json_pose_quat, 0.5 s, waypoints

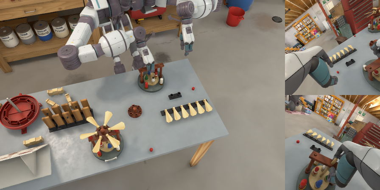R 614 -28 154, 10 8 -99, 99 -14 9, 11, tips 24 36 133, 26 78 135, 9 56 79. L 656 194 276, 5 -1 -100, -99 13 -5, 22, tips 21 -28 153, 22 -87 154, 9 -54 93. Base. Camera 1475 -479 1299, -50 23 -83, 42 91 0
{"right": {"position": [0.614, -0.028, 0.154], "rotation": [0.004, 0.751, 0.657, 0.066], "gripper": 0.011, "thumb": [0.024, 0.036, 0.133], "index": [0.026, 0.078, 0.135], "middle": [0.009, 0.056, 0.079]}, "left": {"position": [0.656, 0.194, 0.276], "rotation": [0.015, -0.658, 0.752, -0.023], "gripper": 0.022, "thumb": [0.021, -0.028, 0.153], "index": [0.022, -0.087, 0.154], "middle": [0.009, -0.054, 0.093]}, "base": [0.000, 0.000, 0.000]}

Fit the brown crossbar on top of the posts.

{"right": {"position": [0.610, -0.022, 0.142], "rotation": [-0.008, 0.762, 0.645, 0.061], "gripper": 0.000, "thumb": [0.025, 0.044, 0.130], "index": [0.028, 0.068, 0.131], "middle": [0.009, 0.055, 0.079]}, "left": {"gripper": 0.023}}
